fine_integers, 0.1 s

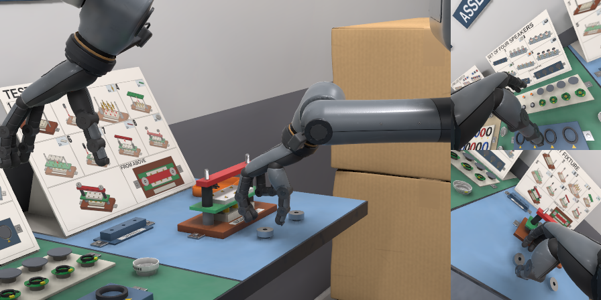R 385 -364 42, 0 0 -100, 94 -34 0, 42, tips 16 17 123, 26 75 125, 6 76 124, -13 40 66. L 605 -30 216, 0 0 -100, -100 1 0, 96, tips 17 13 122, 29 -106 123, 6 -107 125, -18 -107 121. Camera 181 862 419, 21 -96 -20, -98 -21 -3
38499,-36398,4237,-25695,-18069,0,4152,1633,1743,12320,2612,7528,12469,560,7561,12446,-1310,4019,6648,60532,-3004,21629,22103,-22296,-29,9600,1686,1263,12196,2906,-10597,12349,560,-10689,12459,-1799,-10703,12099

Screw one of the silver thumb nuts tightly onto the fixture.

38512,-36406,2022,-25706,-18084,-4,3232,1722,2214,12319,2615,7065,12469,560,7099,12447,-1324,4048,6629,60552,-3023,21653,22117,-22283,-32,9600,1684,1263,12196,2906,-10597,12349,560,-10689,12459,-1799,-10703,12099
